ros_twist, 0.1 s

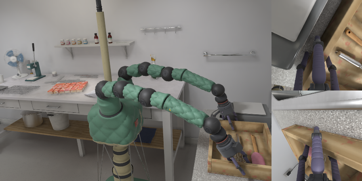R 834 -449 956, 56 0 -83, -71 -50 -49, 57. L 806 -37 947, 38 0 -93, 81 -49 32, 58. Camera 724 -1412 1677, -34 88 -34, 94 33 -8

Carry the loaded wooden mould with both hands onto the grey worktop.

right_twist: {linear: {x: -0.005, y: -0.003, z: 0.012}, angular: {x: 0.00, y: 0.00, z: 0.00}}
right_gripper: {position: 0.062}
left_twist: {linear: {x: -0.006, y: -0.002, z: 0.012}, angular: {x: 0.00, y: 0.00, z: 0.00}}
left_gripper: {position: 0.059}
